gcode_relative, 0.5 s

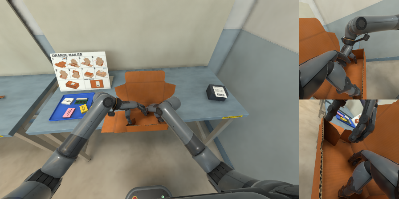R 545 -56 867, 2 1 -100, 64 77 2, 85, tips 17 -6 123, 28 96 125, 6 94 124, -17 97 121. L 490 40 957, -21 -29 -93, -50 85 -15, 80, tips 18 2 124, 28 -94 125, 6 -94 125, -17 -94 121. Base. Camera 125 -6 1495, 68 -5 -73, -7 -100 0

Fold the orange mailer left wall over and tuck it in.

T1 G91 G1 X0.0 Y0.0 Z0.0 A0.0 B0.0 C0.0 S82.1
T2 G91 G1 X-2.2 Y107.3 Z6.8 A-4.7 B-2.8 C10.0 S96.0
T2 M100 (thumb) -1.3 4.0 -1.3
T2 M100 (index) 0.7 -7.1 -0.8
T2 M100 (middle) 0.0 -7.4 0.1
T2 M100 (ring) -0.9 -6.3 0.2
